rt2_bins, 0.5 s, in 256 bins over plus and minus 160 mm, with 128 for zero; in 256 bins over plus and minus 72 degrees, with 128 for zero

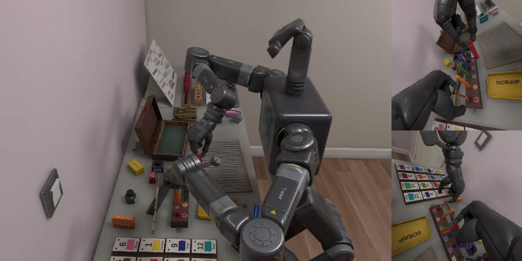R 303 40 232, 0 0 -100, 81 59 0, 2, tips 16 35 124, 16 59 125, 7 45 62, -10 43 56, -22 42 51. L 364 164 167, -4 -2 -100, -44 90 0, 28, tips 15 -17 124, 15 -77 126, 6 -44 74, -10 -40 66, -22 -40 59. Base. Camera 310 999 980, 1 -83 -56, -100 -2 2

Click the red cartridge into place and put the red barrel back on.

0 129 128 128 128 128 128 255 128 128 128 128 128 128 128 128 128 128 128 128 128 128 128 127 128 125 129 125 128 182 128 128 128 128 128 128 128 128 128 128 128 128 128 128 128 128 128 128
